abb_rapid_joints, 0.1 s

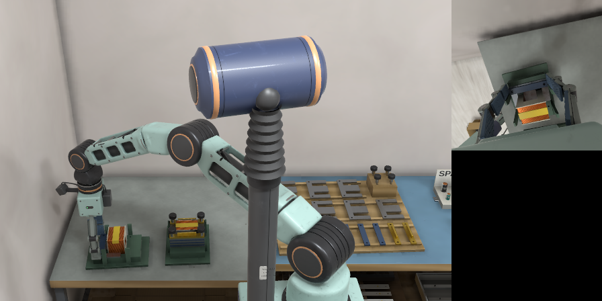R joints -48 63 12 56 -12 63 -32, 423 531 47, 0 0 -100, 100 2 0, 95. Torso joints 347. Base. Camera -963 244 1170, 85 -4 -52, -6 -100 -1
MoveAbsJ [-47.9,62.8,11.9,55.5,-11.7,62.7,-32.1], vmax, fine, tool0;
g_MoveTo 95.2;
Set_torso [347.4];
Set_base [0.0,0.0,0.0];

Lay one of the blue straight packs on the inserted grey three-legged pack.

g_MoveTo 110.2;
Set_base [0.0,-0.1,0.0];
